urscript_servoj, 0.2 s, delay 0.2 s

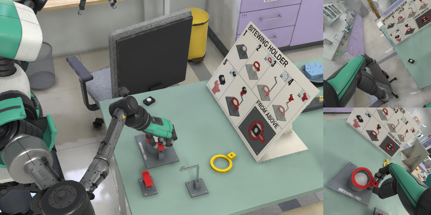R joints 138 81 -119 137 63 -74 68, 459 -256 70, 2 -1 -100, 99 -14 2, 14, tips 15 32 124, 24 61 126, 6 61 125, -10 43 56, -22 42 51. L joints 120 52 -52 114 88 -115 57, 421 188 335, 0 0 -100, -100 0 0, 96, tips 15 12 123, 21 -106 124, 4 -106 125, -13 -107 122, -28 -104 102. Torso joints 178. Base. Camera 125 -1000 955, 31 68 -67, 91 -41 0
servoj([2.4034, 1.4124, -2.0838, 2.3900, 1.0984, -1.2900, 1.1791]) # right
rq_move(219) # right
set_thumb([0.015, 0.032, 0.124]) # right
set_index([0.024, 0.061, 0.126]) # right
set_middle([0.006, 0.061, 0.125]) # right
set_ring([-0.010, 0.043, 0.056]) # right
set_little([-0.022, 0.042, 0.051]) # right
servoj([2.1016, 0.9090, -0.9143, 1.9842, 1.5394, -2.0102, 1.0022]) # left
rq_move(0) # left
set_thumb([0.015, 0.012, 0.123]) # left
set_index([0.021, -0.106, 0.124]) # left
set_middle([0.004, -0.106, 0.125]) # left
set_ring([-0.013, -0.107, 0.122]) # left
set_little([-0.028, -0.104, 0.102]) # left
set_torso([0.178])
set_base([0.000, 0.000, 0.0000])

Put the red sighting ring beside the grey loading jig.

servoj([2.3815, 1.4201, -2.0908, 2.3654, 1.1140, -1.2562, 1.1626]) # right
rq_move(254) # right
set_thumb([0.017, 0.043, 0.121]) # right
set_index([0.023, 0.055, 0.124]) # right
set_middle([0.006, 0.057, 0.124]) # right
set_little([-0.022, 0.042, 0.050]) # right
set_base([0.000, 0.000, -0.0001])
